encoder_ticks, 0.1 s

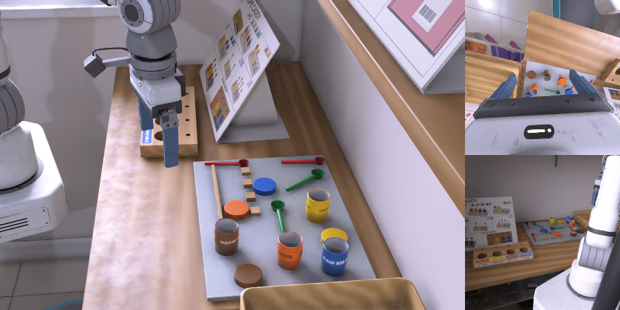R joints 57 6 105 0 69 -57, 299 -368 1122, 0 0 -100, 0 100 0, 110. Torso joints 480. Camera 65 -1147 1626, 35 76 -55, 91 -42 1
2697,2118,3243,2048,2831,1399,110,480

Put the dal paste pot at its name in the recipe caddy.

2697,2118,3243,2048,2831,1399,110,480
